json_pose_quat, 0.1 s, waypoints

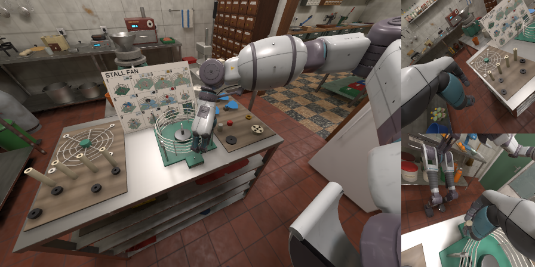R 501 -243 98, -1 -1 -100, -54 84 0, 16, tips 21 41 153, 30 76 154, 5 78 154. L 620 439 284, 1 -1 -100, -93 38 -1, 18, tips 21 -31 153, 23 -84 155, 9 -54 93. Base. Head -33 45. Camera 226 -45 496, 60 -39 -70, -54 -84 0
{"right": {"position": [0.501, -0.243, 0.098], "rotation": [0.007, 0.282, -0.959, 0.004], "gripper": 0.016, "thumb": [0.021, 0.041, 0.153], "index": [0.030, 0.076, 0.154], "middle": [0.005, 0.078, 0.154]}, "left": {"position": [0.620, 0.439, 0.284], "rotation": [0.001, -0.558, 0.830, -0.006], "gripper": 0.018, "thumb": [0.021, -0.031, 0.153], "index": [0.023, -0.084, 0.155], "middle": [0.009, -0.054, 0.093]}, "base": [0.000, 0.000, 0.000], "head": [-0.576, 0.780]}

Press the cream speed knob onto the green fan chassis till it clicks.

{"right": {"position": [0.511, -0.212, 0.089], "rotation": [0.000, 0.166, -0.986, 0.003], "gripper": 0.002, "thumb": [0.021, 0.055, 0.148], "index": [0.029, 0.069, 0.152], "middle": [0.006, 0.072, 0.152]}, "left": {"position": [0.620, 0.439, 0.283], "rotation": [0.002, -0.561, 0.828, -0.005], "thumb": [0.022, -0.031, 0.153], "index": [0.023, -0.085, 0.155]}, "base": [0.000, 0.000, -0.001], "head": [-0.572, 0.781]}
